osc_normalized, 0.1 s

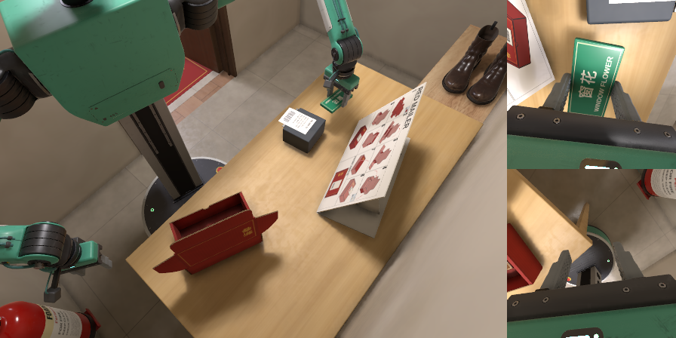R 399 -317 174, 0 0 -100, -33 -94 0, 60. L 286 604 116, 1 0 -100, -99 -15 -1, 56. Base. Camera 828 -21 994, -46 22 -86, 54 84 -8

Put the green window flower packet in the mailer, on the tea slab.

[0.000, 0.000, 0.000, 0.000, 0.000, 0.000, -0.09, 0.038, -0.145, 0.000, 0.003, 0.001, -0.014, 0.11, 0.000, 0.000, 0.000]
